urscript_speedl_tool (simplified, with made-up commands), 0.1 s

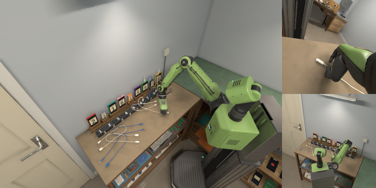R 175 1030 777, 1 100 1, 5 1 -100, 5, tips 18 32 107, 18 62 108, 7 43 74, -10 40 66. Base. Camera 1041, -2 72 70, 100 3 0

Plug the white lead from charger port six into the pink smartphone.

speedl(in_tool([0.013, 0.000, 0.030, -0.01, -0.03, -0.01]), a=5)
rq_move(240)
set_thumb([0.000, 0.000, 0.000])
set_index([0.000, 0.000, 0.000])
set_middle([0.000, 0.000, 0.000])
set_ring([0.000, 0.000, 0.000])
set_base([0.000, 0.000, 0.00])
